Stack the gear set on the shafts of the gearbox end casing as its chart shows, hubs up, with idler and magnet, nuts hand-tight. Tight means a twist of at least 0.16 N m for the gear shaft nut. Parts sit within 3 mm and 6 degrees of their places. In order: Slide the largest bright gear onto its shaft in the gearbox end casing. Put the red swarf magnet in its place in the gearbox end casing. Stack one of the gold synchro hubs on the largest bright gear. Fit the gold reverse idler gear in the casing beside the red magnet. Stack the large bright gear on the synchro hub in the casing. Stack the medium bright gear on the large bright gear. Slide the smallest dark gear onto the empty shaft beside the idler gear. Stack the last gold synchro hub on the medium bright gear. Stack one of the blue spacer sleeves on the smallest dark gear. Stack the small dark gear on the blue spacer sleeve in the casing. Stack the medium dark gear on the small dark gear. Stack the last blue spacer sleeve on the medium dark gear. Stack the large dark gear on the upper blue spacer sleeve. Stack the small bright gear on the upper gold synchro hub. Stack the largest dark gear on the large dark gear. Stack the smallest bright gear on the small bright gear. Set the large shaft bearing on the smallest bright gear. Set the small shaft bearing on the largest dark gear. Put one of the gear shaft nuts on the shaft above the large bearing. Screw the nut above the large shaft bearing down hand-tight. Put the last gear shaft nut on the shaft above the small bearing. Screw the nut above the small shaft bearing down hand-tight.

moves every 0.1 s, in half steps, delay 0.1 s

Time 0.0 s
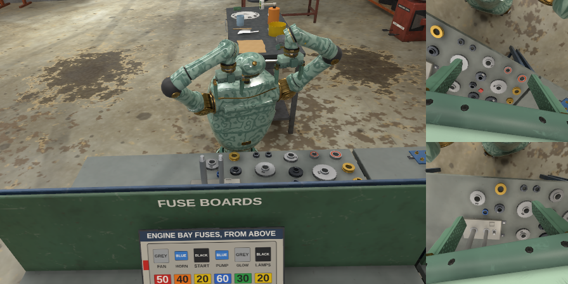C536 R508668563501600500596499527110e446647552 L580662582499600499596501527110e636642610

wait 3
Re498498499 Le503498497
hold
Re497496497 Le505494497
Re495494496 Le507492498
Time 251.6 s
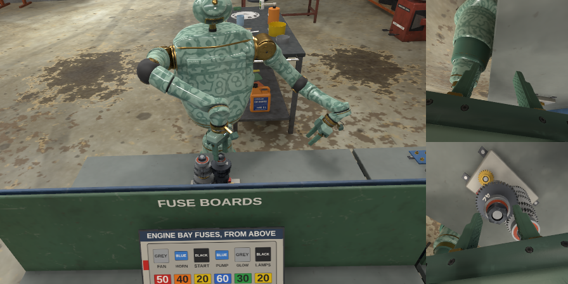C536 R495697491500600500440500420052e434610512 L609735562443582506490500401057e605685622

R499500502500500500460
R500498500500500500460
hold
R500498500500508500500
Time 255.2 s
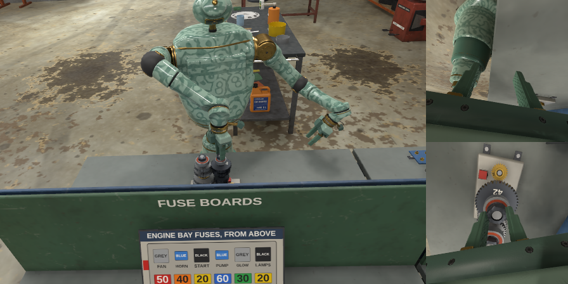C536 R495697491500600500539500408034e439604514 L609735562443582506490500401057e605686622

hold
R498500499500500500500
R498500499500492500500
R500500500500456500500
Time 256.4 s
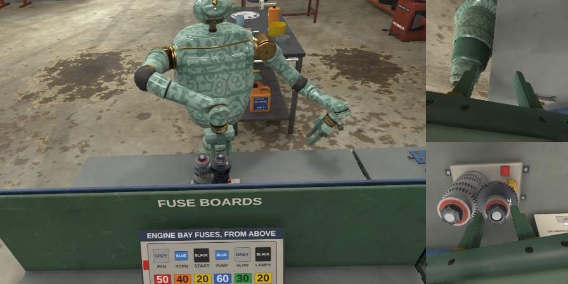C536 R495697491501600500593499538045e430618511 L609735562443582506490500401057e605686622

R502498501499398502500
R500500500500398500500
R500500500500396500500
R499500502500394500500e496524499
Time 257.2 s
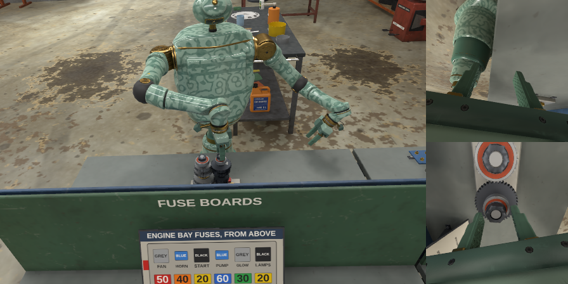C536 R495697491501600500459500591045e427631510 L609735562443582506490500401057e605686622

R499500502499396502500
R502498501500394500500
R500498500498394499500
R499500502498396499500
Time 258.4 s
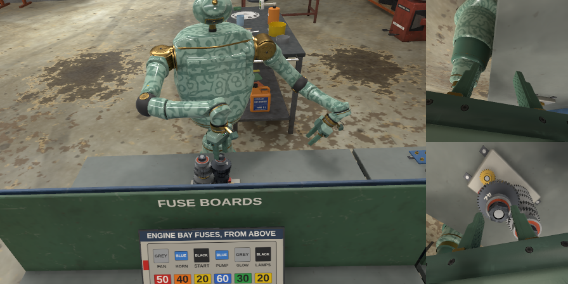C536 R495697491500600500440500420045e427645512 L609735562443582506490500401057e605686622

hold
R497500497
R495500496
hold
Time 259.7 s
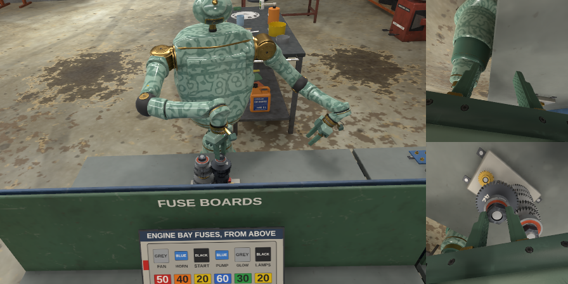C536 R494697490500600500429500429029e426645512 L609735562443582506490500401057e605686622

R499500502502604501500
R499500502502604501500
R499500502502604501500
R499500502502604501500
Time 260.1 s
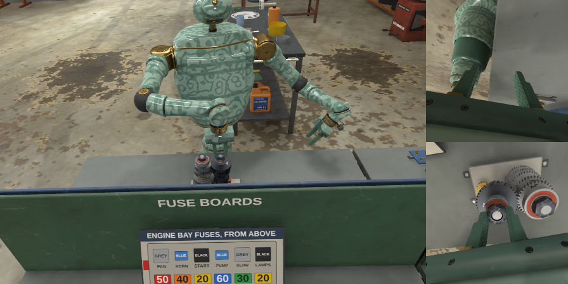C536 R494697490500600500400500501029e426640511 L609735562443582506490500401057e605686622

R499500502502606501500
R499500502502604501500
R499500502502604501500
R499500502503606500500
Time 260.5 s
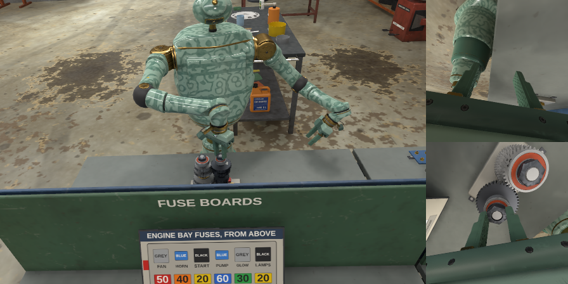C536 R494698490500600499439501580029e427632510 L609735562443582506490500401057e605686622

R499500502503604500500
R499500502502604501500
R499500502502602501500
R500500500503604500500
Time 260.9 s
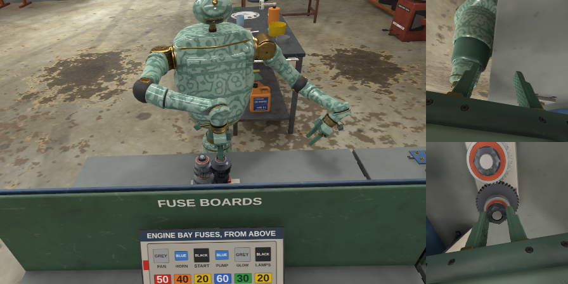C536 R494698491500600499505501600029e427628510 L609735562443582506490500401057e605686622

R500500500501606498500
R500500500500604500500e509468502
R500500500501604498500
R500502500501604498500
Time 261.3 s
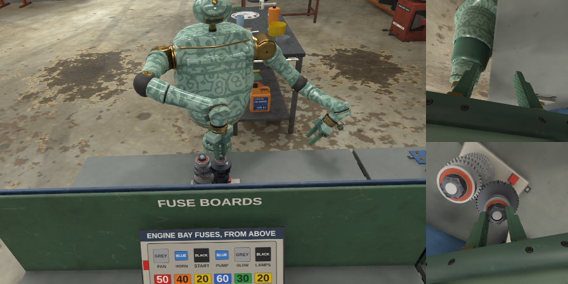C536 R494698491500600499575500566029e429622510 L609735562443582506490500401057e605685622

R500502500500604500500
R500502500500606500500
R500502500501604498500
R499502502501604498500e515464507
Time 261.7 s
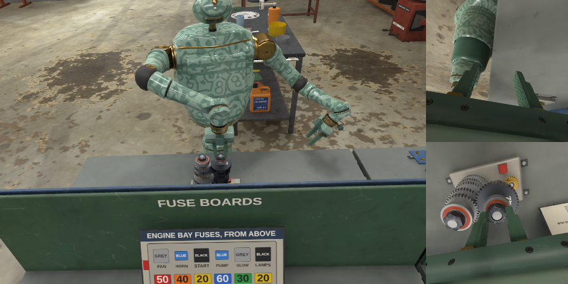C536 R495698491500600500600500490029e432616511 L609735562443582506490500401057e604685622

R499502502500602500500
R499502502500604500500
R499502502500604500500
R499502502500580500500
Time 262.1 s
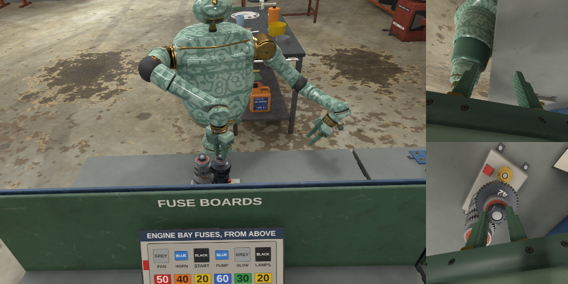C536 R495698491500600500554500416029e437607513 L609735562443582506490500401057e605686622

R499502502500538500500
hold
hold
R499502502500498500516
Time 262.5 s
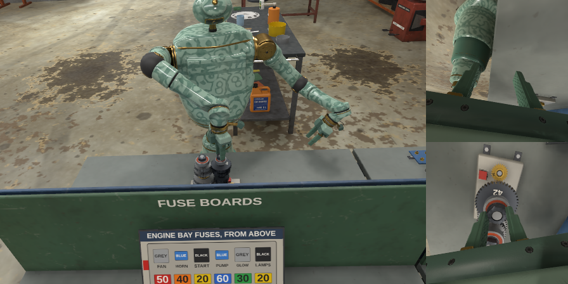C536 R495698491500600500539500408029e438605514 L609735562443582506490500401057e605686622

hold
hold
hold
R500498500500492500500
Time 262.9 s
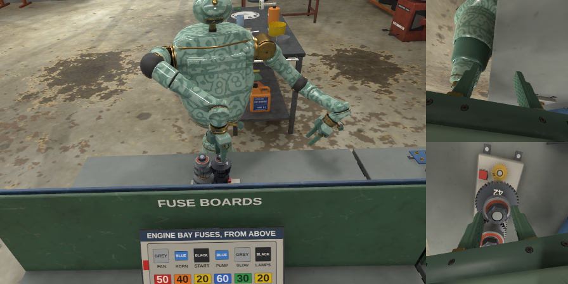C536 R495698491500600500539500408045e438605514 L609735562443582506490500401057e605686622

R500498500500454500500
R500498500500416500500
R499500502500400500500
R499500502500396500500
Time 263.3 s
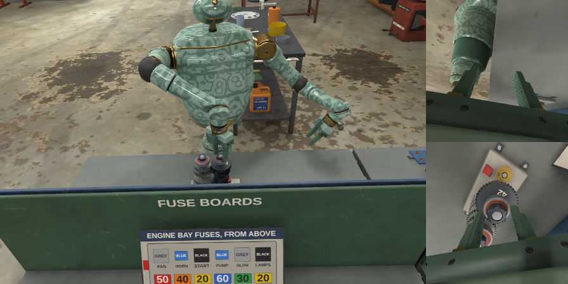C536 R495698491500600500575500433045e436608513 L609735562443582506490500401057e605686622

R500500500500394500500
R500500500500394500500
R500500500500396500500
R500500500500398500500
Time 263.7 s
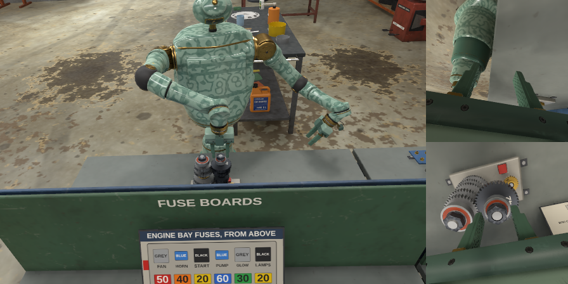C536 R495698491500600500600500509045e432616511 L609735562443582506490500401057e605686622

R500498500500396500500
R499498502500394500500e491524498
R499500502500398500500
R500500500500398500500
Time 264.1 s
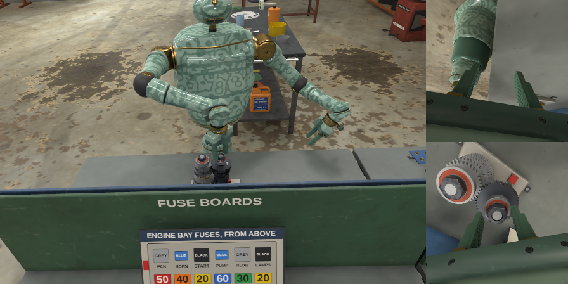C536 R494698491500600500563500578045e429622510 L609735562443582506490500401057e605686622

R500500500498396499500
R502500501498396499500
R499500502499396502500
R499498502499396502500
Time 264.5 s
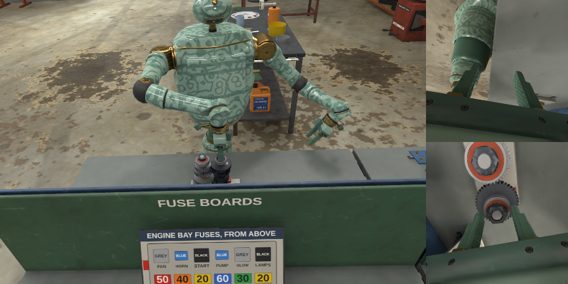C536 R494698491500600500488500599045e427629510 L609735562443582506490500401057e605686622

R500498500500394500500
R500500500500396500500
R500500500498396499500
R500500500498396499500
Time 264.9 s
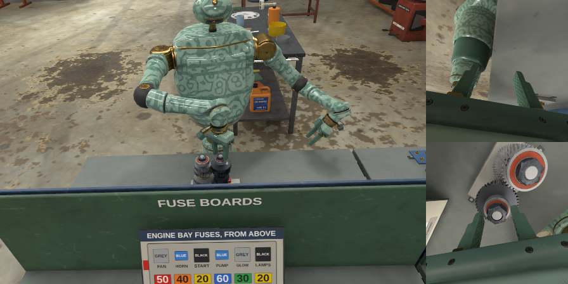C536 R494698490500600500420500560045e427634510 L609735562443582506490500401057e605686622

R499500502500396500500
R499500502500396500500
R500498500498396499500
R500498500498394499500
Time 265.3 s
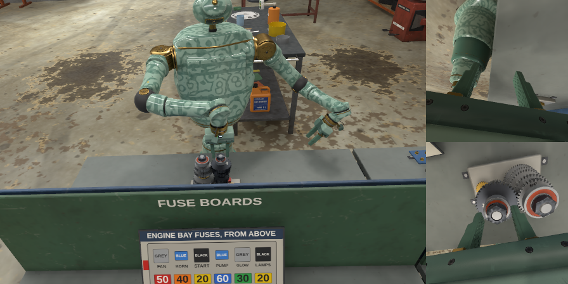C536 R494698490500600500401500484045e426640511 L609735562443582506490500401057e605686622

R500500500498396499500
R500500500500404500500
R499500502499442502500
hold
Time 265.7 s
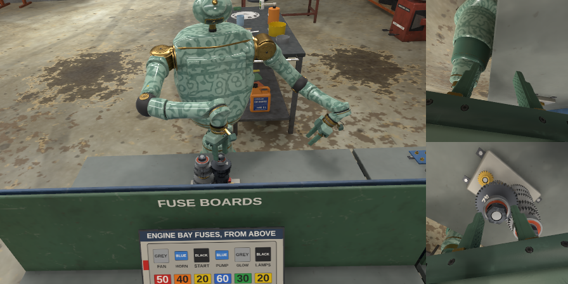C536 R494698490500600500438500422045e427645512 L609735562443582506490500401057e605686622

R500500500500498500500
hold
hold
R499498502500500500460
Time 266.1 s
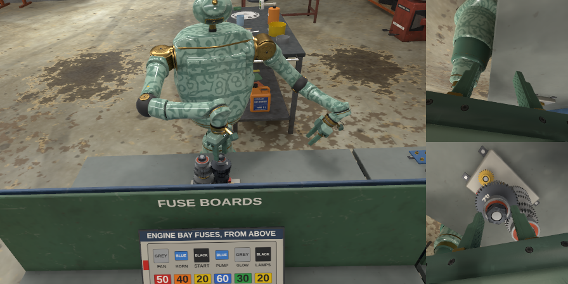C536 R494698490500600500440500420045e427646512 L609735562443582506490500401057e605686622

R499498502500500500460
R499498502500500500469
hold
R500498500500508500500
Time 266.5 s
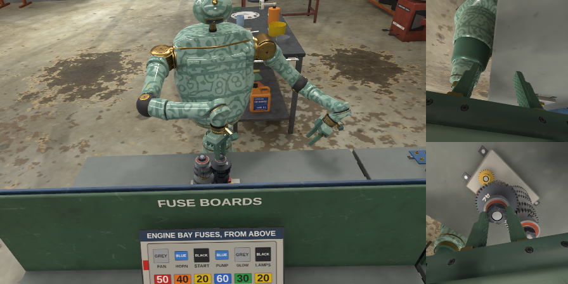C536 R494698490500600500440500420029e427646512 L609735562443582506490500401057e605686622

R500500500500544500500
R500500500500584500500
R499500502500602500500
R499500502500606500500
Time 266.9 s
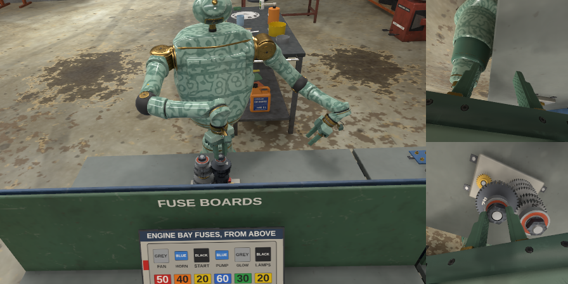C536 R494698490500600500407500462029e426642512 L609735562443582506490500401057e605686622

R499500502500604500500
R500500500500604500500
R500500500502604501500
R500500500500604500500
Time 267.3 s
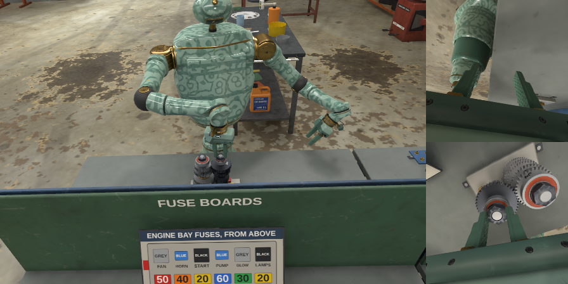C536 R494698490500600500408500540029e427637511 L609735562443582506490500401057e605686622

R500500500500606500500
R500500500501606498500
R502500501501604498500
R502500501503606500500
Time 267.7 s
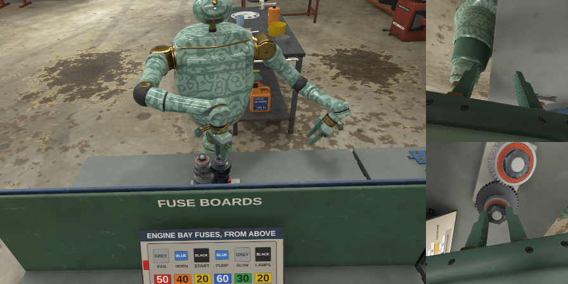C536 R494698490500600499456501590029e427632510 L609735562443582506490500401057e605686622

R502500501500604500500e506468499
R502500501500604500500
R502500501501604498500
R500500500501604498500
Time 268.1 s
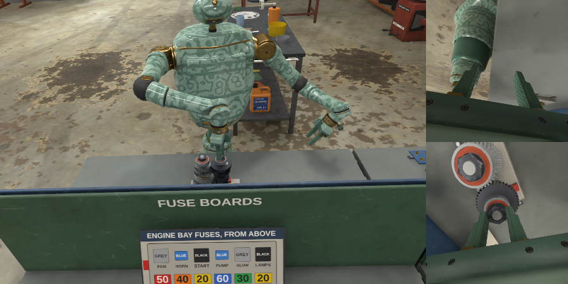C536 R494698491500600499544501590029e428625510 L609735562443582506490500401057e605686622

R500500500501604498500
R500502500501604498500
R500502500501604498500
R500502500501604498500
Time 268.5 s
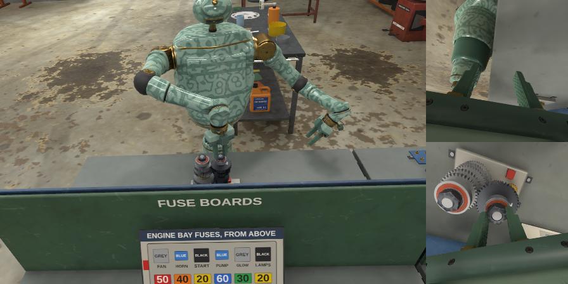C536 R494698491500600499592500540029e430620510 L609735562443582506490500401057e605686622

R500502500501604498500
R500502500500604500500e516468506
R500502500500602500500
R500502500501604498500
